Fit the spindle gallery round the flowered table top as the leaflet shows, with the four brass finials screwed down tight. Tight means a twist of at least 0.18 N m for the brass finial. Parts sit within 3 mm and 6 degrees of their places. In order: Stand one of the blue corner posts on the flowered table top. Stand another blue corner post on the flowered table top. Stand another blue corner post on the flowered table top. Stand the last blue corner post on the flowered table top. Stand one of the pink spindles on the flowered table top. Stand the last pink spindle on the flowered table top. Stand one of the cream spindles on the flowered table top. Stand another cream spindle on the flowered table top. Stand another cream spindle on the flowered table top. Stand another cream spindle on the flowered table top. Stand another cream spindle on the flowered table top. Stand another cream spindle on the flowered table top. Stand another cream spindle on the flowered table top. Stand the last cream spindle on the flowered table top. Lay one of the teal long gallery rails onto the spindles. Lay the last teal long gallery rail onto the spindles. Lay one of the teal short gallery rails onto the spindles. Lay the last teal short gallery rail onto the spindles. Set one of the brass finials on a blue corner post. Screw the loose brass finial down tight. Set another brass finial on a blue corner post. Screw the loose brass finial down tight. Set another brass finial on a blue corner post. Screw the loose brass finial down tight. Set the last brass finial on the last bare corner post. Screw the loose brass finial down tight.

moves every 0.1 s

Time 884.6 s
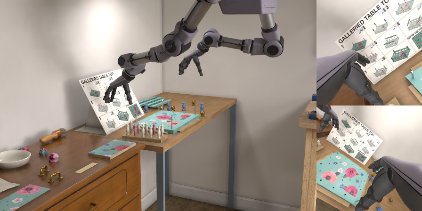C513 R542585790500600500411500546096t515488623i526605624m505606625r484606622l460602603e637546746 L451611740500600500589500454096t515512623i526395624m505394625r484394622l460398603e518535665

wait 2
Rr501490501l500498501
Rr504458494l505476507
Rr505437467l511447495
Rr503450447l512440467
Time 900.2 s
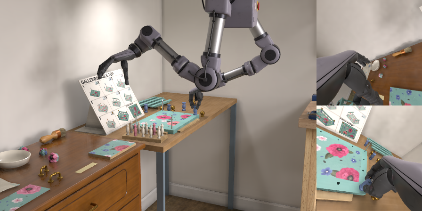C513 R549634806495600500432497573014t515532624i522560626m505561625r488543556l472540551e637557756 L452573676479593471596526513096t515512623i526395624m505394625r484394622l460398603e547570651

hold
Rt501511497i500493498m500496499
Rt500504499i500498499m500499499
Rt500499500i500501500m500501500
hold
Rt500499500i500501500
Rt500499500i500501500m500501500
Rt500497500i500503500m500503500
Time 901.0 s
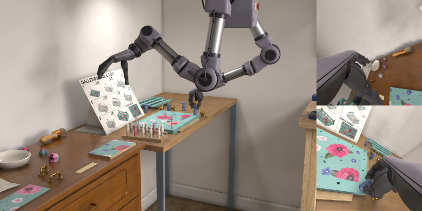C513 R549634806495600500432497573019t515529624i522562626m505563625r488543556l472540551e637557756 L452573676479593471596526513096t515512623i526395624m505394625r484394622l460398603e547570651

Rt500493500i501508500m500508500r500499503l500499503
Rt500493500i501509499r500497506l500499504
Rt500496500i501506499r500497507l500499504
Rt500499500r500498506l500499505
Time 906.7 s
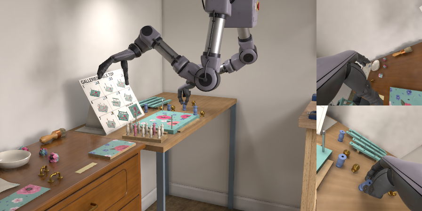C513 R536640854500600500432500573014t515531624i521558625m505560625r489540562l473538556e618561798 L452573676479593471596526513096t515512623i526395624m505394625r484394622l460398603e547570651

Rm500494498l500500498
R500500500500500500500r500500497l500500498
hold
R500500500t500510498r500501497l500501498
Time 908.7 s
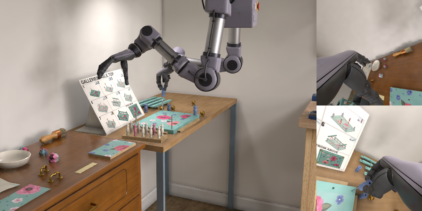C513 R504613829501600500432500574014t515531624i521558625m505560625r488543556l472540551e595570777 L452573675479593471596526513096t515512623i526395624m505394625r484394622l460398603e547570651

R497506498
R499503499
hold
hold
hold
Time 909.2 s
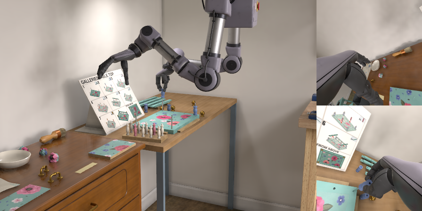C513 R504614829501600500432500574014t515531624i521558625m505560625r488543556l472540551e594571776 L452573676479593471596526513096t515512623i526395624m505394625r484394622l460398603e547570651

R499502500
R498504500501500499500
R498505499501500498500
R498505499502500498500
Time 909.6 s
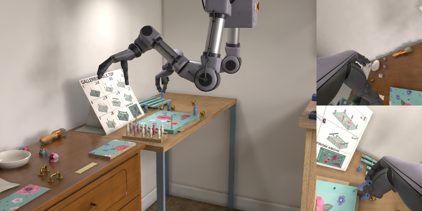C513 R503615829502600501432500574014t515531624i521558625m505560625r488543556l472540551e593571776 L452573676479593471596526513096t515512623i526395624m505394625r484394622l460398603e547570651

R498505500t501511497i500497499
R499505500501500499500
R500505500
R500505500
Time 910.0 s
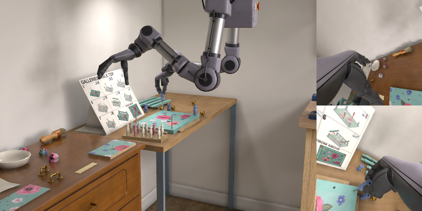C513 R503618829503600503432500574014t515531624i521558625m505560625r488543556l472540551e591571775 L452573676479593471596526513096t515512623i526395624m505394625r484394622l460398603e547570651

R500505500
R500504500
R500502500
hold
hold
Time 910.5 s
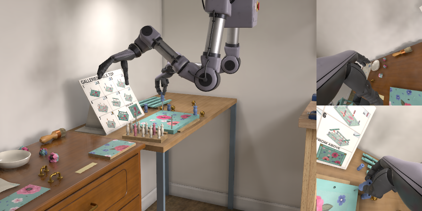C513 R503619829503600503432500574014t515531624i521558625m505560625r488543556l472540551e591571775 L452573676479593471596526513096t515512623i526395624m505394625r484394622l460398603e547570651

R500507500
R500515500
R500523500
R500527500
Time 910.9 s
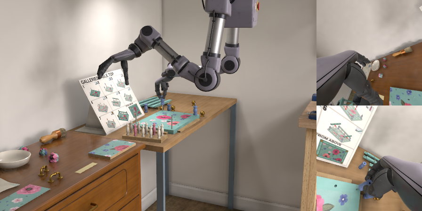C513 R503626829504600503432500574014t515531624i521558625m505560625r488543556l472540551e591571774 L452573676479593471596526513096t515512623i526395624m505394625r484394622l460398603e547570651

R500527500
R500523500m500493497
R500515500
R500509500
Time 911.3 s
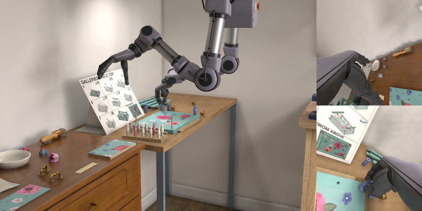C513 R503634829504600503432500574014t515531624i521558625m505560625r488543556l472540551e590571774 L452573676479593471596526513096t515512623i526395624m505394625r484394622l460398603e547570651

hold
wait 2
Rt501508498i500498500m500495498
R500501500500499500500t500503499i500499500m500498499
Rt500499500i500500499m500501500
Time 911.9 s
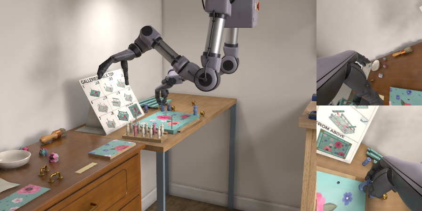C513 R503634829503600503432500573014t515531624i521558625m505560625r488543556l472540551e589571774 L452573676479593471596526513096t515512623i526395624m505394625r484394622l460398603e547570651

R500500500500500500500i500501500
Rm500501500
Rt500499500i500502500m500501500
Rt500497500i500503500m500503500
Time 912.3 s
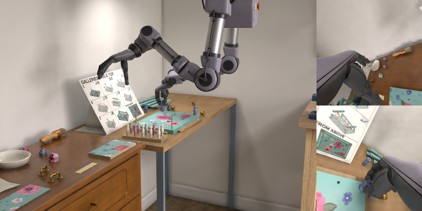C513 R503635829503600503432500573018t515529624i522560625m505562625r488543556l472540551e589571774 L452573676479593471596526513096t515512623i526395624m505394625r484394622l460398603e547570651

Rt500493500i501509500m500507500r500499503l500499502
Ri501510500m500508500r500498506l500499504
Rt500497500r500498508l500499504
Rl500499505
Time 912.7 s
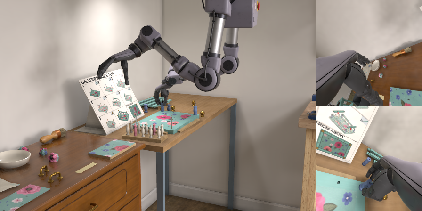C513 R503635829503600503432500573033t515523624i523570625m505570625r489540563l473539555e589571774 L452573676479593471596526513096t515512623i526395624m505394625r484394622l460398603e547570651

R500499500r500499504l500499504
R500491500r500500502l500499504
R498480501499500500500
R492468506499500501500r500500501
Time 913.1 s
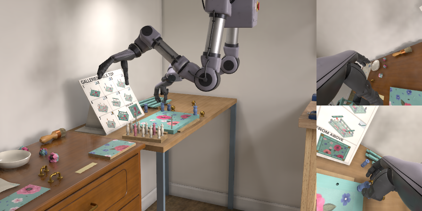C513 R502629829503600502432501573033t515523624i523570625m505571625r489540565l473538559e590571774 L452573676479593471596526513096t515512623i526395624m505394625r484394622l460398603e547570651

R484462511
R473470519499500501500
R464485525
R460501529499500501500
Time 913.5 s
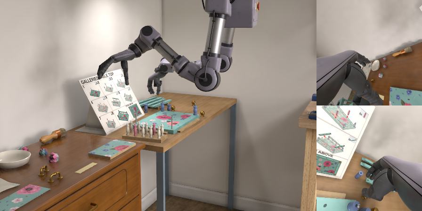C513 R493620836502600501432500573033t515523624i523570625m505571625r489540566l473538560e581570781 L452573676479593471596526513096t515512623i526395624m505394625r484394622l460398603e547570651

R461513527
R471525520499500501500
R480531514
R491528507
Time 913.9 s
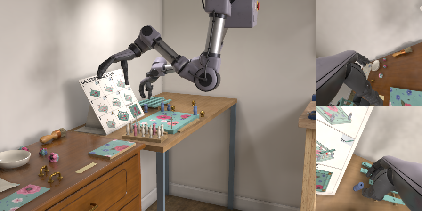C513 R479629845501600499432501573033t515523624i523570625m505571625r489540566l473538560e566565788 L452573676479593471596526513096t515512623i526395624m505394625r484394622l460398603e547570651

R497521502
R500511500
hold
hold
hold
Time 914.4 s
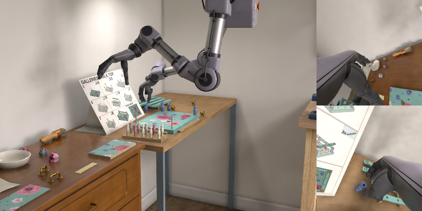C513 R479633846501600500432501573033t515523624i523570625m505571625r489540566l473538560e563564788 L452573676479593471596526513096t515512623i526395624m505394625r484394622l460398603e547570651

R500505499
R499509499500500501500
R499512499
R499513499
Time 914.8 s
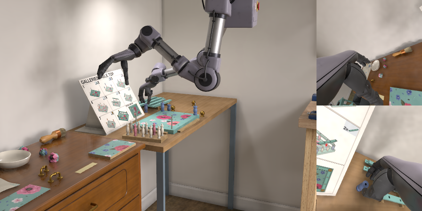C513 R479636845500600500432500573033t515523624i523570625m505571625r489540566l473538560e562564788 L452573676479593471596526513096t515512623i526395624m505394625r484394622l460398603e547570651

R499511500
R500508500
hold
hold
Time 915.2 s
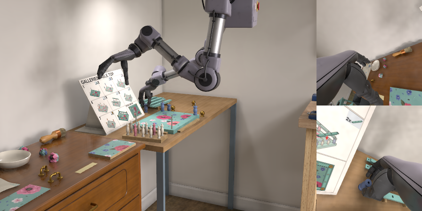C513 R479640845500600500432500573033t515523624i523570625m505571625r489540566l473538560e560563788 L452573676479593471596526513096t515512623i526395624m505394625r484394622l460398603e547570651

hold
hold
R500501500t500504500i500498500m500496500
Rt500505500i500496500m500495500
Rt500505500m500495500
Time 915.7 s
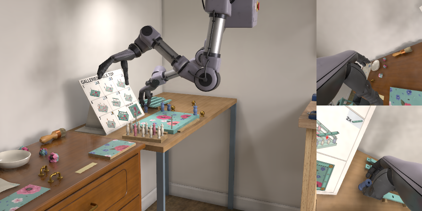C513 R479640845500600500432500573026t515527624i522568625m505567625r489540566l473538560e560563788 L452573676479593471596526513096t515512623i526395624m505394625r484394622l460398603e547570651

Rt500505500i500496500m500495500
Rt500505500i500496500m500495500
Rt500504500i500496500m500495500
Rt500505500i500496500m500495500
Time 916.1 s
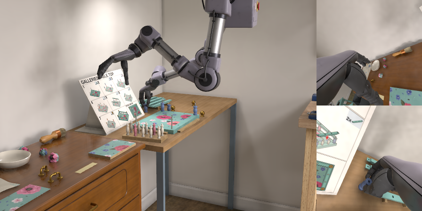C513 R479640845500600500432500573017t515531625i522564625m505561626r489540566l473538560e560563788 L452573676479593471596526513096t515512623i526395624m505394625r484394622l460398603e547570651

Rt500500499i500496500m500499500
Rt501506498i500499499m500498498
Rt501512497i500497499m500496498r500500497l500500497
Rt502516495i500495498m500494497
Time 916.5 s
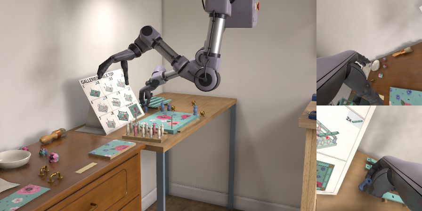C513 R479640845500600500432500573015t515533624i522563625m505561625r489540564l473538558e560563788 L452573676479593471596526513096t515512623i526395624m505394625r484394622l460398603e547570651

Rr500500497
Rt501513496i499492498m500492497r500500497l500500498
Rl500500498
Rr500500497l500500498
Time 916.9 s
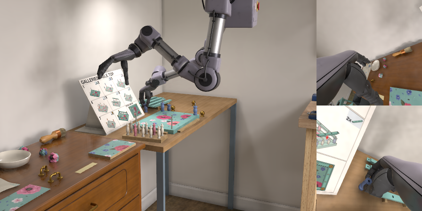C513 R479640845500600500432500573014t515533624i522563625m505560625r489540561l473538555e560563788 L452573676479593471596526513096t515512623i526395624m505394625r484394622l460398603e547570651

Rm500493497r500501497l500500498
R500499500
R500492500r500501497l500501498
R501482502
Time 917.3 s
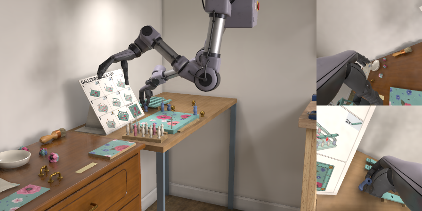C513 R479638845500600500432500573014t515533624i522563625m505560625r488541557l473538553e561563788 L452573676479593471596526513096t515512623i526395624m505394625r484394622l460398603e547570651

R503471507
R507465512r500501499l500501498
R508459515
R509457516
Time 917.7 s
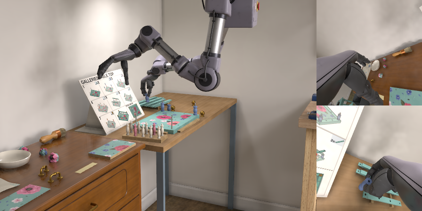C513 R481623850499600500432500573014t515533624i522563625m505560625r488542556l472540551e567565790 L452573676479593471596526513096t515512623i526395624m505394625r484394622l460398603e547570651

R508458516
R509462516
R507472514
R506481511
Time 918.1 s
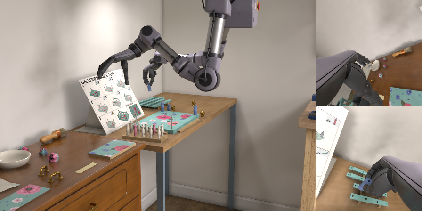C513 R485609856500600500432500573014t515533624i522563625m505560625r488542556l472540551e572564797 L452573676479593471596526513096t515512623i526395624m505394625r484394622l460398603e547570651

R503491506
hold
hold
hold
B498502503
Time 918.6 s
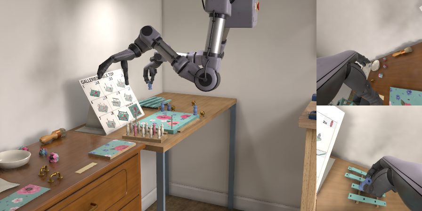C513 R485608857500600500432500573014t515533624i522563625m505560625r488542556l472540551e573563799 L452573676479593471596526513096t515512623i526395624m505394625r484394622l460398603e547570651

B492506513
B482512529
B473518544
B464522557
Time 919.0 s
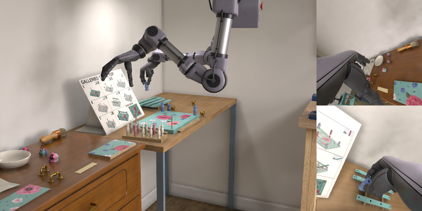C513 R479608844500600500427500568014t515533624i522563625m505560625r488542556l472540551e571563792 L459573661481593470595526520096t515512623i526395624m505394625r484394622l460398603e556570643

B458526567
B453528575
B452529577
B452529577
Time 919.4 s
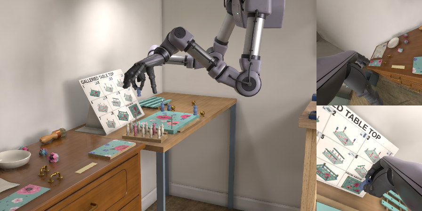C513 R470608805500600500415500552014t515533624i522563625m505560625r488542556l472540551e570563773 L486573621487594467589526538096t515512623i526395624m505394625r484394622l460398603e585570623

B454528574
B460524564
B466521556
B475516543
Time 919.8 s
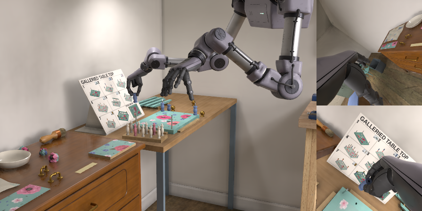C513 R468608767500600500406500535014t515533624i522563625m505560625r488542556l472540551e572563754 L519573590494594465580526554096t515512623i526395624m505394625r484394622l460398603e616570610

Rt500513496m500494498r500501500l500501500 B484511528
B493505511
hold
hold
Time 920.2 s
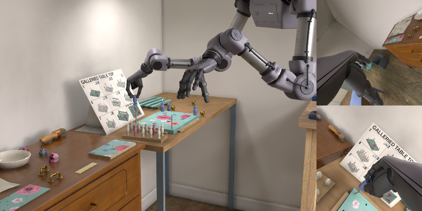C513 R468608757500600500405500530014t514533624i522563625m505560626r488543556l472540551e573563750 L528573583495593465577526558096t515512623i526395624m505394625r484394622l460398603e624570608

hold
hold
hold
R500506506
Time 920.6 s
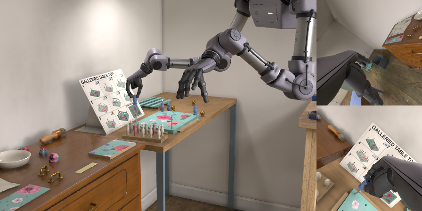C513 R468608757500600500405500530014t514533624i522563625m505561626r488543556l472540551e573563750 L528573583496593465577526558096t515512623i526395624m505394625r484394622l460398603e624570608

R500513512
R501516512
R501514507500499500500
R501509502
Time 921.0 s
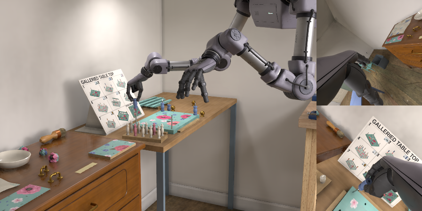C513 R469614761500600500404500529014t514533624i522563625m505561626r488543556l472540551e573563752 L528573583496593465577526558096t515512623i526395624m505394625r484394622l460398603e624570608

hold
Rt502513496
hold
hold
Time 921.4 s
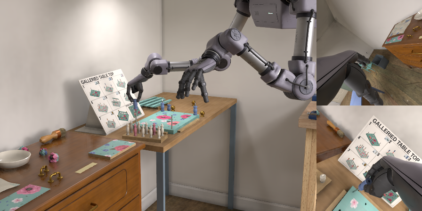C513 R469614761500600500404500529014t514533624i522563625m505560626r488543556l472540551e574563752 L528573583496593465577526558096t515512623i526395624m505394625r484394622l460398603e624570608

hold
R499500500
R498500501
hold
hold
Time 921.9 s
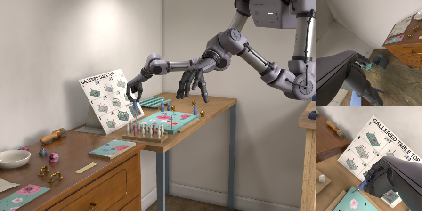C513 R468614762500600500404500529014t514533624i522563625m505560626r488543556l472540551e573563752 L528573583496593465577526558096t515512623i526395624m505394625r484394622l460398603e624570608

hold
hold
R501500500500500501500
R502501500500500503500
R503503500500500503500
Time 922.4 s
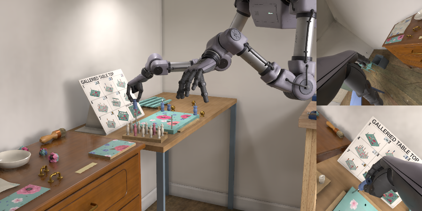C513 R468614762498600500404498529014t514533624i522563625m505560626r488543556l472540551e574563752 L528573583496593465577526558096t515512623i526395624m505394625r484394622l460398603e624570608

R503503500500500503500
R502502500500500503500
R502502500500500504500
R502503500500500503500
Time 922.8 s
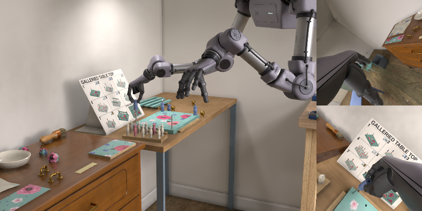C513 R469615762494600500405494529014t514533624i522563625m505560626r488543556l472540551e577564752 L528573583496593465577526558096t515512623i526395624m505394625r484394622l460398603e624570608

R502503500500500503500t503512496i499492497m500493497
R501504500
R501505500
R500505500
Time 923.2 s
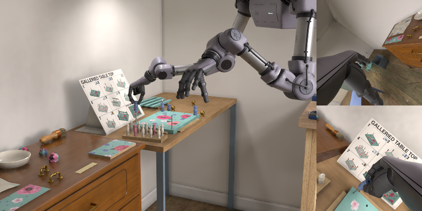C513 R470617762491600500405492529014t516532624i522562625m505559625r488543556l472540551e579564752 L528573583496593465577526558096t515512623i526395624m505394625r484394622l460398603e624570608

R500505500
R500505500t501514496m500495498
R500504500
hold
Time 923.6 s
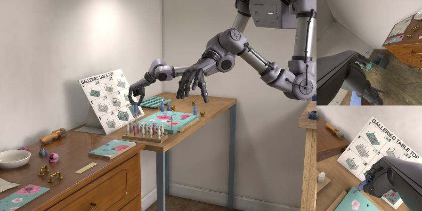C513 R470619762491600500405492529014t516532624i522562625m505559625r488543556l472540551e578564752 L528573583496593465577526558096t515512623i526395624m505394625r484394622l460398603e624570608

R500501500
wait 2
R500507500
R500514500
R500523499t500513496
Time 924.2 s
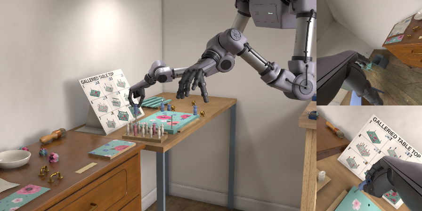C513 R470622762491600500405492529014t516532624i522562625m505559625r488543556l472540551e578565751 L528573583496593465577526558096t515512623i526395624m505394625r484394622l460398603e624570608

R500527500500501501500
R500527500
R501523499
R500515500
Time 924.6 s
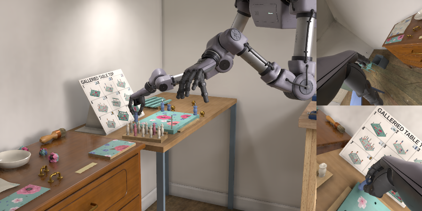C513 R470632762491600500405491530014t514532624i522562625m505560625r488543556l472540551e575564748 L528573583496593465577526558096t515512623i526395624m505394625r484394622l460398603e624570608

R500509500
R500504500
hold
hold
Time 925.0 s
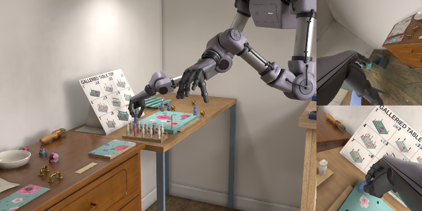C513 R470635762490600500405491530014t514532624i522562625m505560625r488543556l472540551e574564747 L528573583496593465577526558096t515512623i526395624m505394625r484394622l460398603e624570608

hold
R500500500500499500500t501507498i500496499m500497499
Rt500499500i500499500m500499500
Ri500501500m500501500
hold
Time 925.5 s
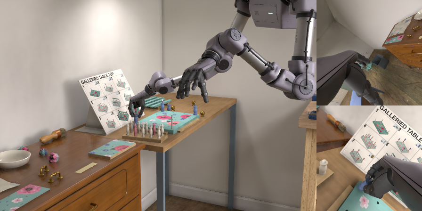C513 R470635762490600500405491529017t514530624i522563625m505561626r488543556l472540551e574564747 L528573583496593465577526558096t515512623i526395624m505394625r484394622l460398603e624570608

Rt500500499i500501500m500501500
Rt500499500i500501500m500501500
Rt500495500i500505500m500506500
Rt501493500i501508500m500509499r500498504l500499504
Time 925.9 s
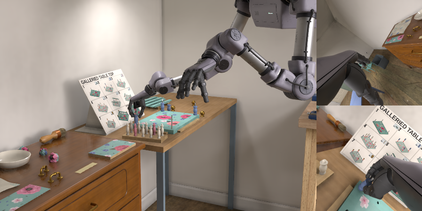C513 R470635762490600500405491529021t514529624i522565625m505563626r488543556l472540551e574564747 L528573583496593465577526558096t515512623i526395624m505394625r484394622l460398603e624570608

Ri501506500r500497506
Rm500504500r500497507l500499504
R500498500i500499500r500499506l500499504
R501490502500503500500i500499500l500499504
